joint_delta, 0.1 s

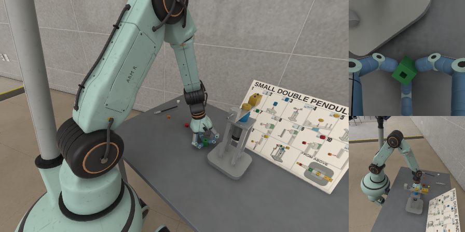R joints 0 20 124 -45 23 -74, 401 -67 11, 14 -27 -95, -43 85 -31, 29, tips 0 -23 132, 20 10 132, -19 10 132. Torso joints 183. Base. Camera -110 -336 529, 61 56 -56, 70 -72 4

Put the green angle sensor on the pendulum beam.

R500491500513506485484t500505497i491496495m509497494 B500500500
